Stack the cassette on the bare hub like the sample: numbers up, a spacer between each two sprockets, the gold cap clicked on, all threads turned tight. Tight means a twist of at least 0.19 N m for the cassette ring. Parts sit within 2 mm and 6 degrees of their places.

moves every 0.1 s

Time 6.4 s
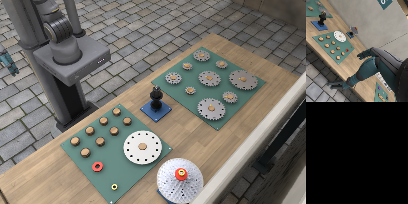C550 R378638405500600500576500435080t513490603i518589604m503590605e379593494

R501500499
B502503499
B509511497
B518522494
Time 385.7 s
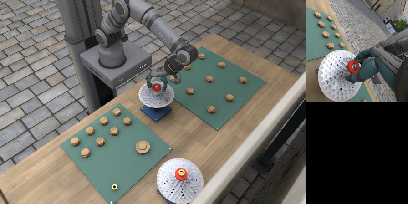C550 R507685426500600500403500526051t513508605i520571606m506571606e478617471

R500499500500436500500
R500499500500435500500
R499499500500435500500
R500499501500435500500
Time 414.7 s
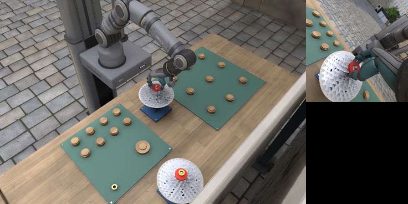C550 R506685425499600500415499552031t511517604i521559605m506563606e479619469

Rt506517496i498492498m499489497
Rt500501500i500500501m500499500
Rt500499500i500501500m500501500
Rt500499500i500502500m500502500
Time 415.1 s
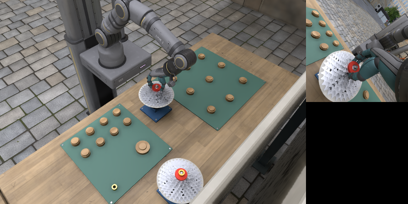C550 R507685425499600500415499553035t510515604i522562606m507565606e479619469

Rt500499500i499501500m500502500
Rt500498500i499502500m500502500
Rt501491499i499507499m499508499
Rt502491500i499510499m499511500
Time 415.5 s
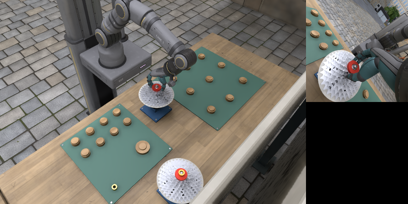C550 R507685426500600500416499554041t511513604i521565606m507568606e479619469

Rt502494500i498509499m499509499
Ri499503500m499501500
Rt501501500i499499500m500496500
Rt500501500m500495500
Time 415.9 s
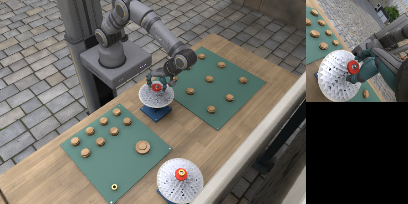C550 R507685426500600500416500554052t513507604i520572605m505573605e479619469

hold
hold
R500493499500499500500t500502500i500498500m500497500
R499485498500498500500t500506500i500497500
R497474493500494500500t500502500i500498500m500498500
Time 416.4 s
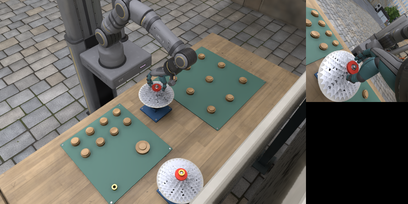C550 R507683425500600500415500553047t513509604i520570605m506569605e479619469

R494467486500490500500t500508500i500496500m500497500
R490465477500485500500t500499500i501500500m500499500
R487468469500481500500m500501500
R483475462500478500500i500501500m500501500
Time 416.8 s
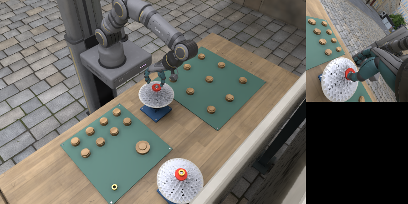C550 R505674421500600500410500543042t513513604i520567605m505568605e477618469

R482481457500476500500
R480488454500476500500
R480493453500476500500
R480497453500476500500
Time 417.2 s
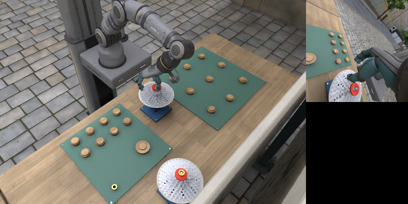C550 R498668405500600501401500515045t513510604i520568605m506569605e476620465

R480501452499476500500
R480504452499476500500
R480506453499475500500
R480508453499475500500
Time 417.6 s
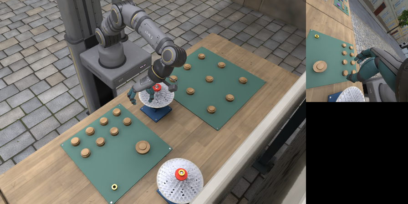C550 R492669390500600501401500487045t513510604i520568605m506569605e475622461

R480510453499476500500
R480513453499476500500
R480515454499476500500
R481516455499476500500
